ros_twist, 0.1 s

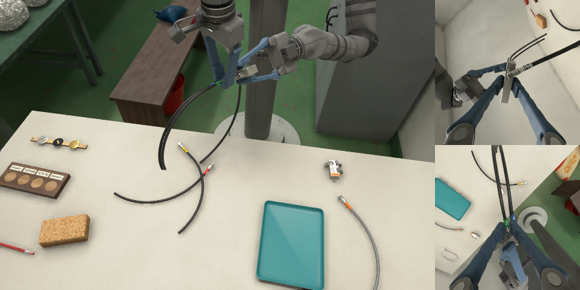R 666 -79 279, -4 3 -100, -65 -76 0, 11. L 642 -41 280, 76 -64 13, 48 42 -77, 16. Camera 1228 13 753, -61 -13 -78, -16 99 -4

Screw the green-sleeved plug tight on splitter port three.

right_twist: {linear: {x: 0.000, y: 0.000, z: 0.000}, angular: {x: 0.00, y: 0.00, z: 0.00}}
right_gripper: {position: 0.007}
left_twist: {linear: {x: -0.009, y: -0.005, z: 0.019}, angular: {x: 0.97, y: -0.81, z: 0.14}}
left_gripper: {position: 0.000}
